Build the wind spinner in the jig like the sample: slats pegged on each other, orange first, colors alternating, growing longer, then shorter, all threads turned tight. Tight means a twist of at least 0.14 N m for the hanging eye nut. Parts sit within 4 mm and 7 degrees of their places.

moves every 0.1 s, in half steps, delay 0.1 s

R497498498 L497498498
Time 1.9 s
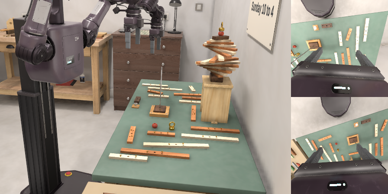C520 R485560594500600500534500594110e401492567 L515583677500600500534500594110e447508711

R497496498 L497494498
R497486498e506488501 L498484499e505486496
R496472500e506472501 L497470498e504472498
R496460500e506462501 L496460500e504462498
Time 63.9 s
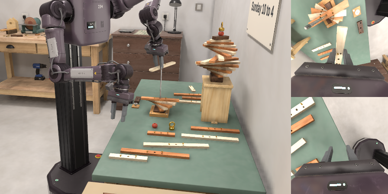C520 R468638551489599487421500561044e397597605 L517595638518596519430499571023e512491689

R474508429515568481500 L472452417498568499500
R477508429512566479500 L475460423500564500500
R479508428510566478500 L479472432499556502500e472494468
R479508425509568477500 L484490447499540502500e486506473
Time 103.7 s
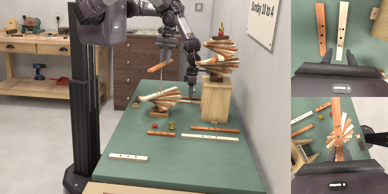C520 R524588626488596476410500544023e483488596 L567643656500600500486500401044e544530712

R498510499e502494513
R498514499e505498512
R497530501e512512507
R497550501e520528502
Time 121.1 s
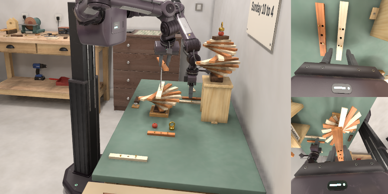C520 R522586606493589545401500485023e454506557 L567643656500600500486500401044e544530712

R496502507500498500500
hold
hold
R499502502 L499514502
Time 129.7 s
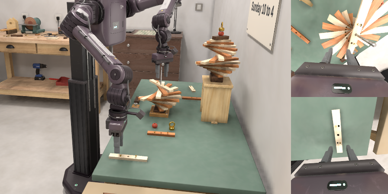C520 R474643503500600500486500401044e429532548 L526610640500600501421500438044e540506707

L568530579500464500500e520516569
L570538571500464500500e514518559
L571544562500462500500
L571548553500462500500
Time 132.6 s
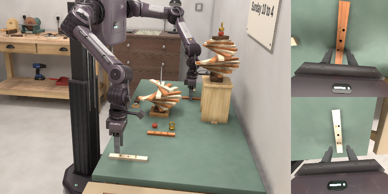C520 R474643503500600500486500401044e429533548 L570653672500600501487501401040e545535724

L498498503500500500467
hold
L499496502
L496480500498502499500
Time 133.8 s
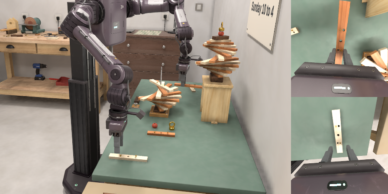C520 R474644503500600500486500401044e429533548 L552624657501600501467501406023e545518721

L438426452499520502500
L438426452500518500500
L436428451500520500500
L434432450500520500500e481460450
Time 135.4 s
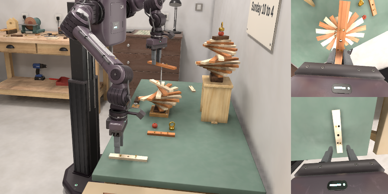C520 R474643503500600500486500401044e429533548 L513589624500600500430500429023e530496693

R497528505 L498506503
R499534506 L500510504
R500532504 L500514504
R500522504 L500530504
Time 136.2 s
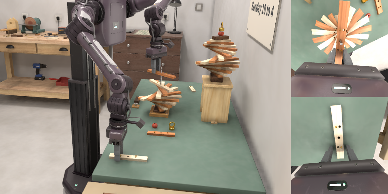C520 R474653503500600500486500401044e433537549 L513604624500600501430500429023e532505690

R498496503500500500500 L499544502
R498496503500500500469 L500528504
L500516504
L498510503
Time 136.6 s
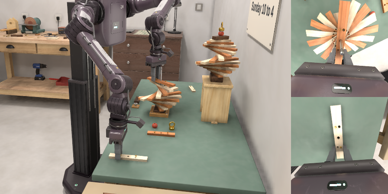C520 R474653503500600500486500401023e432537549 L513611624500600500430500429023e533509688

L498508503500500500521
L498508503
hold
L499502502
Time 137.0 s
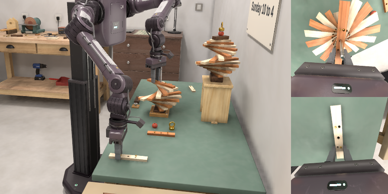C520 R474653503500600500486500401023e432537549 L513613624500600501430500429036e533510688

hold
L498498503
hold
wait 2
R500480507 L504480509500502500500
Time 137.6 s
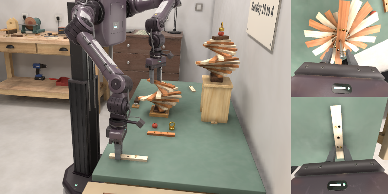C520 R474653503500600500486500401023e432537549 L513613624500600501430500429044e533510688

R504460516 L512464519500504500500
R509446536500502500500 L532470541498508499500e514472540
R515440557500506500500 L551488567498514499500e523476560
R522442578500506500500 L563506578500518500500
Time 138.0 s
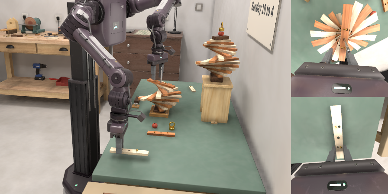C520 R476646507500600500485500401023e428533548 L517608628500600500428501431044e535506693

R528448588502506501500 L568522583500520500500
R529454590502508501500 L568530583500522500500
R529454590500508500500 L566532582500522500500
R525452588500506500500 L564534581500520500500
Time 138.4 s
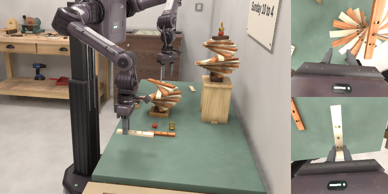C520 R482633527500600500479500402023e419528548 L533613648500600500417500445044e541505714

R525450588500506500500e505486499 L564536581500520500500e505508531
R527450589502508501500e514484499 L564538581500522500500e511526564
R529452590503506499500e522488499 L566536582498522499500e515556582
R529452590500506500500e526490499 L566540585500520500500e510564582
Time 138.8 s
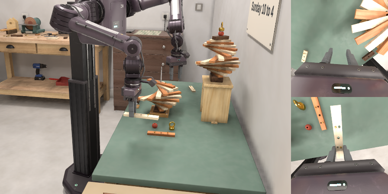C520 R488623546500600500474500403023e419526548 L547622666500600500409500459044e543511730

R529450590500506500500 L566538582500520500500e503554571
R527454589500508500500 L563540583500520500500e497544561
R526456591502508501500 L562538580500522500500e493542552
R528454592502506501500e560462505 L562538580501522498500e494534543
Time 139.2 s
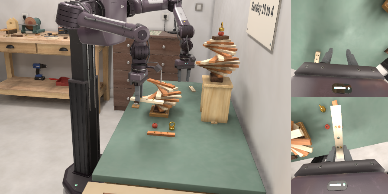C520 R494612566500600499469499405023e427523548 L562631684499600500404499473044e543521745

R529452590500506500500e566436510 L563536578501522498500e493532535
R528452588500508500500e569436517 L559534574500518500500e493528524
R527456589500508500500e570446522 L550534566500514500500
R527456589501508498500e569448528 L539528548498512499500
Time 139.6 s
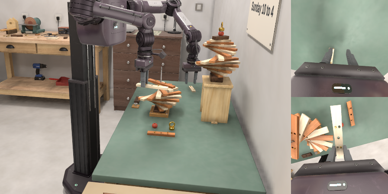C520 R500602586500600499464499407023e441510551 L575639701499600501401499488044e541527751

R527456589503506499500e570442538 L525522533e498524503
R525454588502506501500e570448543 L512512516501502498500e498522503
R526456587500506500500e567460544
R525462581500506500500e560460548
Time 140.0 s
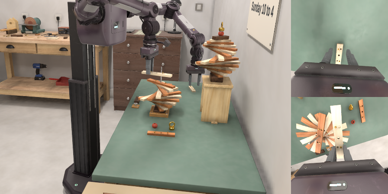C520 R506592606500600499459499409023e456498560 L580644707500600500400500492044e540530752

R523472571502506501500e551462548
R516488556e542482536
R510500538e533498524
R505504519501502498500
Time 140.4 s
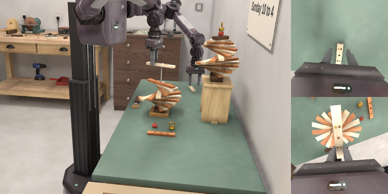C520 R511588621499600499456499410023e465493569 L580643707500600500400500492044e540530752

hold
hold
hold
R496500500
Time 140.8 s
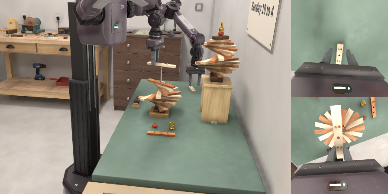C520 R512588622500600500456500410023e466493569 L580643707500600501400500492044e540530752

L497498501
R497500498
R496502495 L497498498
hold
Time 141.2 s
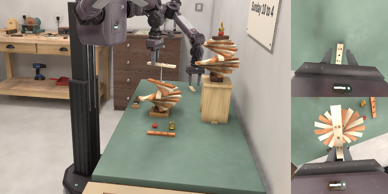C520 R512589622500600500456500410023e465494569 L580643707500600500400500492044e540530753

hold
L496498500
hold
hold
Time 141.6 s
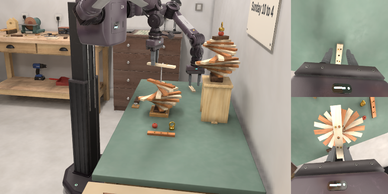C520 R511589622500600500456500410023e465494569 L580643707500600501400500492044e540530752

R499500497
R499506497
R498510499
R497518498
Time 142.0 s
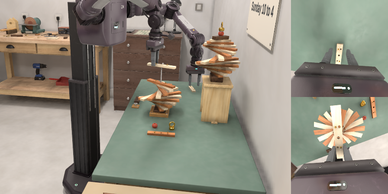C520 R512590621500600500456500410023e466494569 L580643707500600500400500492044e540530753

R497534498
R497546501
R497556501
R497554498
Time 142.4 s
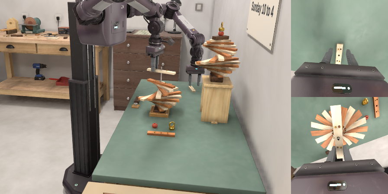C520 R512600621500600500456500410023e470500569 L580643707500600500400500492044e540530753

R497544498
R496532500e513512505
R496520500
R497512501
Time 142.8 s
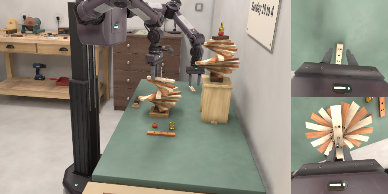C520 R512608621500600500456500410023e472503569 L580643707500600500400500492044e540530753

R497510501
R497510498500500500521
R497506498
R497502501
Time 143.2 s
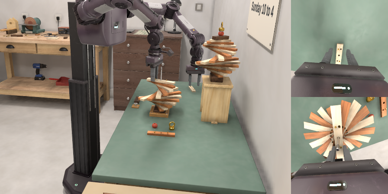C520 R512610621500600500456500410027e473504570 L580643707500600500400500492044e540530753

R497500501
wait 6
R497498498
hold
hold
R492480493
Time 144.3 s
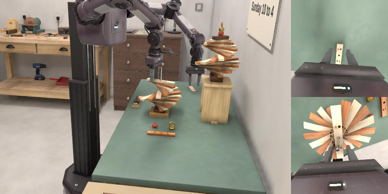C520 R512610621500600500456500410044e473504570 L580643707500600500400500492044e540530753

R486464485500498500500
R466468462502494501500
R450484439502490501500
R445504420500488500500 L497496498
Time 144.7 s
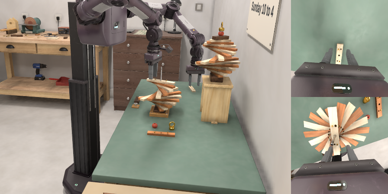C520 R507605615500600500458500409044e462502563 L580644707500600500400500492044e540530753

R448520410500488500500
R465530406500490500500e426534457
R480534403500492500500e435542465
R493540401498492499500e448546474
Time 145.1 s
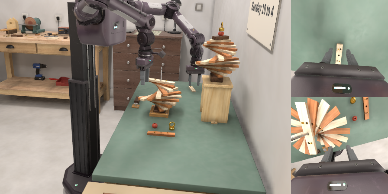C520 R498609595500600501466501406044e445508553 L580643706500600501400500492044e540530752

R505544404498490499500e463552481
R519546407498488499500e484546488
R530550413498488499500e511532497
R542554423498490499500e531534502
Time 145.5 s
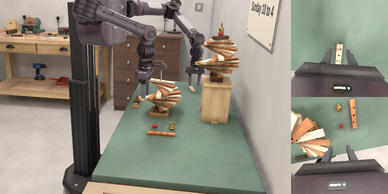C520 R500618576500600500472500404044e439516550 L580643706500600501400500492044e540530753

R553556432500490500500e551534508
R565556440500488500500
R571552446498490499500
R569548457498492499500
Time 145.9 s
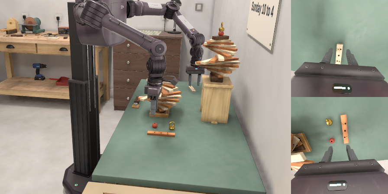C520 R512631560499600501481500402044e449523552 L580643706500600501400500492044e540530753

R561544466498492499500
R548534477
R531526486499498497500
R516514493
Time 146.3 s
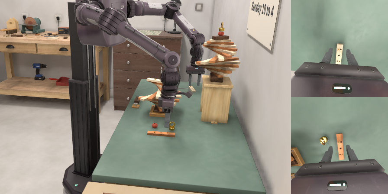C520 R527642552499600500486500401044e465531559 L580643706500600501400500492044e540530753

hold
hold
hold
hold
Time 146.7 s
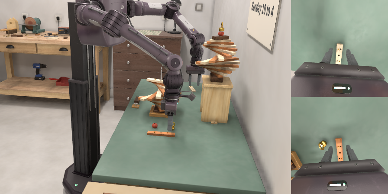C520 R528643551500600500486500401044e465532560 L580643707500600501400500492044e540530753

hold
hold
R498498503
hold
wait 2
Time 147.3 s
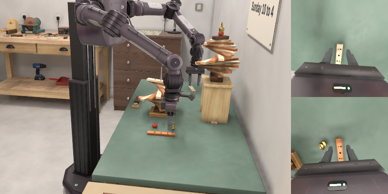C520 R528643552500600500486500401044e465531560 L580643707500600501400500492044e540530753

R497514501
R497532501
R496538502
R497534501
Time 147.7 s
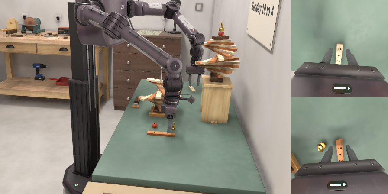C520 R528649552500600500486500401044e467535561 L580643707500600501400500492044e540530753

R497526501
R496516502e508524509
Re506520506
R496500500
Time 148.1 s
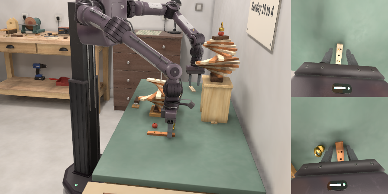C520 R528653552500600500486500401044e468539562 L580643707500600501400500492044e540530753

hold
R497498501500500500460
R497498501500500500460
R497498501500500500460
hold
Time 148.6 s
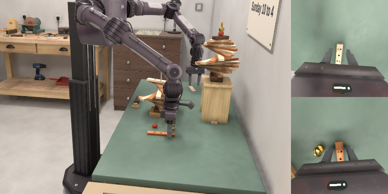C520 R528653552500600500486500401042e467539562 L580643707500600501400500492044e540530753

R497498501500500500460
R497498501500500500473
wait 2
R497496501
R498480503
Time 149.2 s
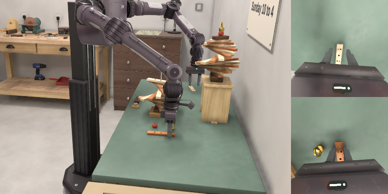C520 R528653552500600500486500401023e468539562 L580643707500600501400500492044e540530753

R498460508
R498442524
R496430539500502500500
R497424554
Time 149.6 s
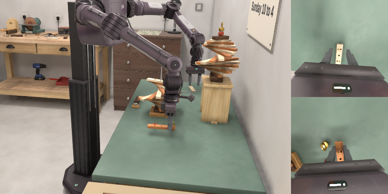C520 R528641556500600500485500401023e464532559 L580643706500600501400500492044e540530753

R497422565
R498422568
R499422566
R498424568
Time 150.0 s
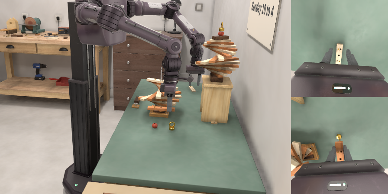C520 R528626569500600499485499401023e461526557 L580643707500600501400500492044e540530753

R499424569e513464510
R502426573e520454516
R501428574501498503500e530436529
R501430574e530440531
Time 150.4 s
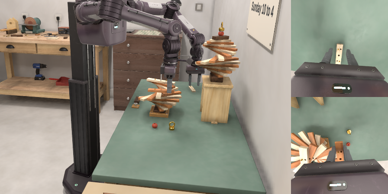C520 R528608587500600500486500401023e464513560 L580643706500600501400500492044e540530753

R501430574501498503500e528442535
R502432577e528442539
R503434575e527440546
R501444570e523454541
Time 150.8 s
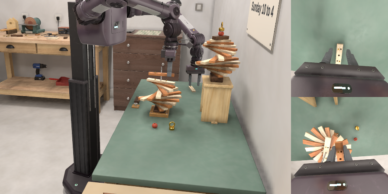C520 R529593603499600500486499401023e469500568 L580643707500600501400500492044e540530753

R500458564e521474531
R500482551501500498500e521490524
R501500538502502497500e519502515
R499506518e512508507
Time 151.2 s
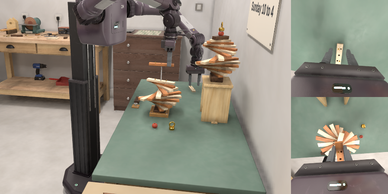C520 R530588615500600500486500401023e472496573 L580643707500600500400500492044e540530752

hold
R496500500
hold
hold
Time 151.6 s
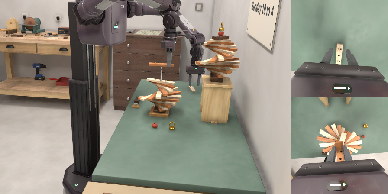C520 R530589616500600500486500401023e472496573 L580643707500600501400500492044e540530753

hold
R499502497 L497514498
R499506497 L497530498
R498510496 L497536498500502500500
R497516498 L497534498
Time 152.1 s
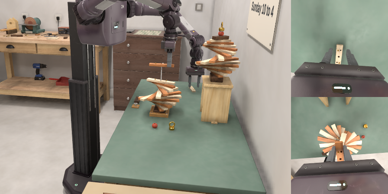C520 R530590616500600500486500401023e473497573 L580648707500600501400500492044e541533750

R496526500 L496524500
R496534500 L497514501500500500460
R496542500 L497506501500500500460
R498546499 L497500498500500500460
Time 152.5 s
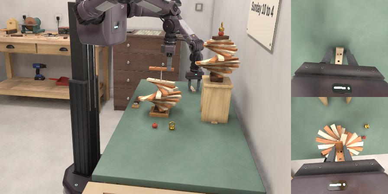C520 R530595616500600500486500401023e474500573 L580653707500600500400500493044e541535749

R498540499
R497530498 L498496499500500500463
R497522498
R497516501
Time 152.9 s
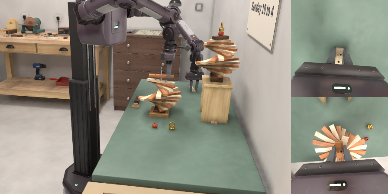C520 R530604616500600500486500401023e476504573 L580653706499600500400499493024e541535749

R497510501
R497508498498500499521
R497508498
R496506500500500500500
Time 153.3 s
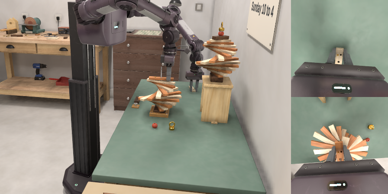C520 R530607616500600500486500401024e477506573 L580653706499600500400499493023e541535749

hold
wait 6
R497498498
hold
hold
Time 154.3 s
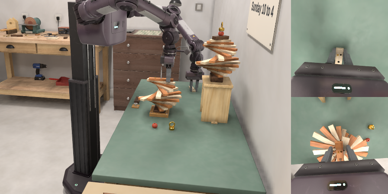C520 R530608616500600500486500401044e477507573 L580653706499600500400499493023e541535749

R497500498
hold
R497496498 L497494498
R499478495 L493478496501498498500
R501462487501496498500 L490460490501494498500
R509466461500490496500 L479444472500484500500
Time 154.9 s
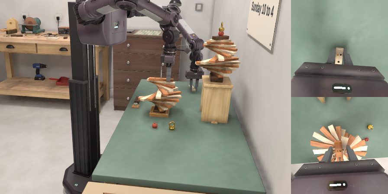C520 R530604614500600500487500401044e476504572 L579649705500600501400500491023e541533750

R516482433500484493503 L470436452500474500500
R515502410499478490500e468494475 L459438435500466500500
R510518399500472488500e461502468 L452442424502460501500
R500530405501466487500 L450442423502458501500
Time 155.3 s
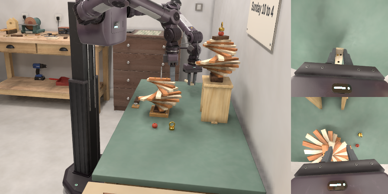C520 R534604596507600500503500400047e468503566 L571636692500600501406500467023e542529749

R486538416502466485500e446538453 L452440424500458500500
R478542427502466485500e442546453 L451440425500458500500
R469546434502464485500e439550458 L449440424500458500500e511474444
R463550444504464486500e436554463 L452442424500458500500e511454430
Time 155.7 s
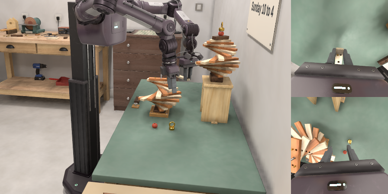C520 R531612581516599505526500404047e458509558 L563624677500600501419500442023e543527744

R459554451505466487500e436554470 L452442424502456501500e507448428
R456562465505466487500e441554478 L451442425501456503500e501454427
R451568481505466487500e447550483 L451444425499456502500e495456428
R450570494506470490500 L451444425500458500500e489452427
